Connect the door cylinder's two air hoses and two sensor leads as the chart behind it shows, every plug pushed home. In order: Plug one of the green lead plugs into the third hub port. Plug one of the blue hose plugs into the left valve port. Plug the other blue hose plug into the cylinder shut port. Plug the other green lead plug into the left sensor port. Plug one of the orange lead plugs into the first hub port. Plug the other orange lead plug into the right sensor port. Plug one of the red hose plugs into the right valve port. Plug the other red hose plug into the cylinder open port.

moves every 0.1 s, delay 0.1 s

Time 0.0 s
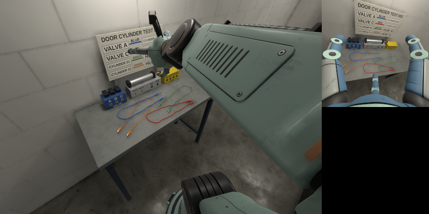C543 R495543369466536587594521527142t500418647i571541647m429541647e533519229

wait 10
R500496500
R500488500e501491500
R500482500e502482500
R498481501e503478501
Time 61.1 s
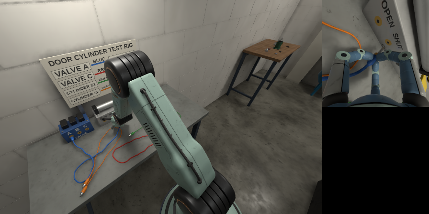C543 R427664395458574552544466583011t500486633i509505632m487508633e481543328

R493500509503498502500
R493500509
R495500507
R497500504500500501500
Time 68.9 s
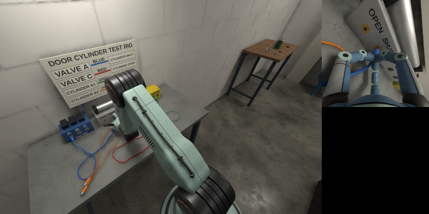C543 R423665401441535573556453568000t500490631i503500631m491504631e473559337

R496501505t500498499i503503498m501500497
R498500502t500490502i514509502m492505501
R500500500t500489503i516510503m490506502
R502499497t500489503i513508503m489507503
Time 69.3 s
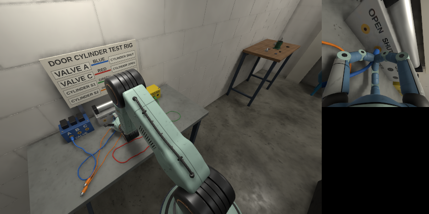C543 R423665400441534573556453568005t500487630i506503629m490505630e474559336

R505495494t500496501i506504501m495504501
R506490492m499501500
R508484490
R510480488t500501499
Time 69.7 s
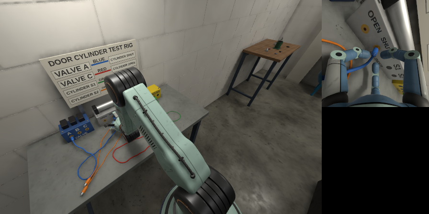C543 R425662398441534573556453568028t500478633i519511633m481511633e475556335

R510481488499497500500
R510485490499493500500
R512489491498487501500
R516492492497483502500
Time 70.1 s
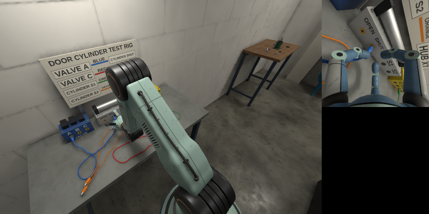C543 R429654393437535570553453571027t500478632i519511633m481511633e480548333

R519493494496480503500
R520495495496479502500
R521496496497478501500
R521496498498477501500
